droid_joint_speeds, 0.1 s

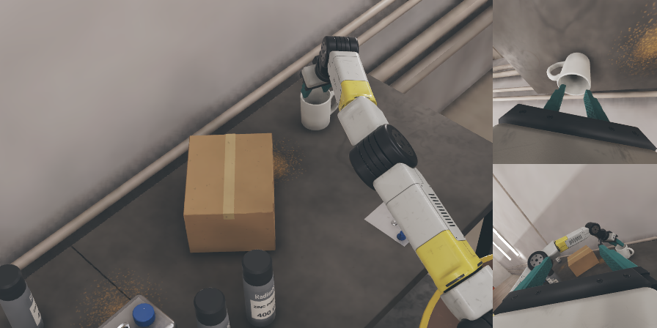R joints 37 -18 -25 138 72 87 70, 382 -261 392, 80 60 -7, 55 -77 -32, 110. L joints -14 67 36 43 -50 53 18, 848 -198 121, 47 -22 -85, 42 91 0, 44. Camera -197 986 1522, 51 -46 -73, -71 -71 -5

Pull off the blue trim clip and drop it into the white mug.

[0.00, 0.00, 0.00, 0.00, 0.00, 0.00, 0.00, 0.00, 0.00, 0.00, 0.00, 0.00, 0.00, 0.00, 0.00, 0.60]
